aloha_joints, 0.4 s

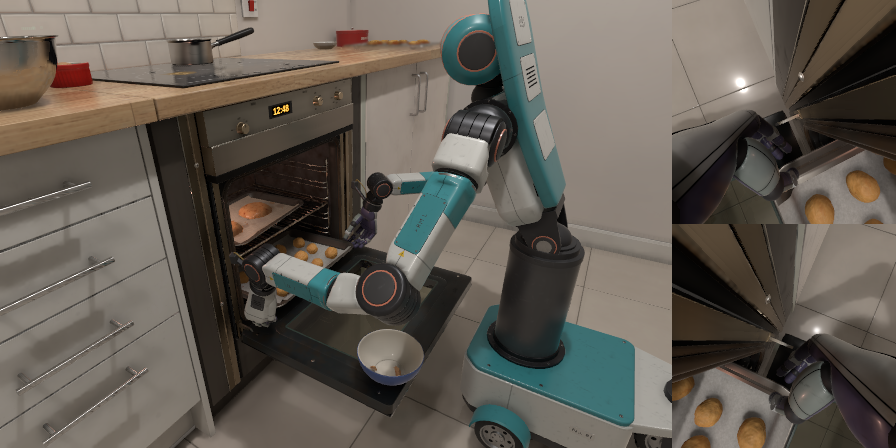R joints 52 32 -50 101 -146 74 -26, 608 -67 55, 36 71 -60, -1 -64 -77, 23, tips 15 28 122, 21 67 123, 4 66 123, -13 67 119, -27 70 108. L joints 33 46 -9 88 56 -70 108, 607 369 55, 36 -71 -60, 1 -64 77, 23, tips 15 -29 122, 21 -66 123, 4 -67 123, -13 -67 120, -27 -69 108. Torso joints 22. Camera -60 1005 734, 50 -75 -44, -84 -55 -3
[0.569, 0.797, -0.162, 1.529, 0.969, -1.224, 1.887, 0.24, 0.015, -0.029, 0.122, 0.021, -0.066, 0.123, 0.004, -0.067, 0.123, -0.013, -0.067, 0.120, -0.027, -0.069, 0.108, 0.901, 0.551, -0.876, 1.768, -2.555, 1.298, -0.451, 0.25, 0.015, 0.028, 0.122, 0.021, 0.067, 0.123, 0.004, 0.066, 0.123, -0.013, 0.067, 0.119, -0.027, 0.070, 0.108, 0.022]

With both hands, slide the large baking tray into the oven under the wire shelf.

[0.258, 0.783, -0.041, 1.857, 0.775, -1.187, 2.313, 0.25, 0.015, -0.029, 0.122, 0.021, -0.066, 0.123, 0.004, -0.067, 0.123, -0.013, -0.067, 0.120, -0.027, -0.068, 0.108, 0.755, 0.505, -0.923, 1.964, -2.831, 1.438, -0.057, 0.25, 0.015, 0.028, 0.122, 0.021, 0.068, 0.123, 0.004, 0.067, 0.122, -0.013, 0.067, 0.119, -0.027, 0.070, 0.108, 0.022]
